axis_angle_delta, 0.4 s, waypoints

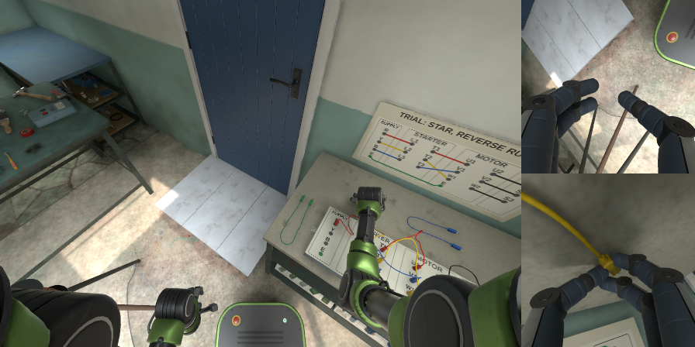R 598 -457 805, 55 4 -83, 29 93 23, 0, tips 0 -8 142, 12 12 147, -12 -4 140. L 193 220 807, 43 7 -90, -89 -16 -44, 21, tips 0 20 145, 12 -19 147, -12 -19 147. Base. Head 0 53. Camera 105 -1 1661, 60 0 -80, 0 -100 0

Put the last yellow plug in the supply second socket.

right position: -3.2 1.7 9.4; rotation: -0.14 0.78 0.61 28.4; thumb: 0.0 1.3 -0.5; index: 0.0 -2.6 -1.4; middle: 0.0 -0.4 -0.2
left position: 0.0 0.0 0.0; gripper: 2.1; thumb: 0.0 0.0 0.0; index: 0.0 0.0 0.0; middle: 0.0 -0.1 0.0
base: 0.0 0.0 0.0
